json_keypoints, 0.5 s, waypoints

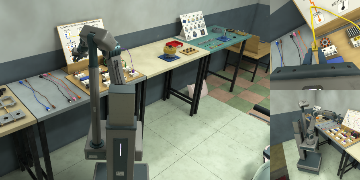R 519 376 1021, 39 47 -80, 46 -85 -27, 17. Base. Camera -1247 -33 1808, 86 -2 -50, 0 -100 4
{"arm": {"points": [472.4, 320.3, 1116.9, 510.5, 391.7, 1026.5, 527.3, 360.6, 1016.5]}, "base": [0.0, 0.0, 0.000]}

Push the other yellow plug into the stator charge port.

{"arm": {"points": [490.6, 285.9, 1030.9, 541.9, 344.4, 938.9, 555.2, 329.4, 939.0]}, "base": [-0.1, 0.0, 0.000]}
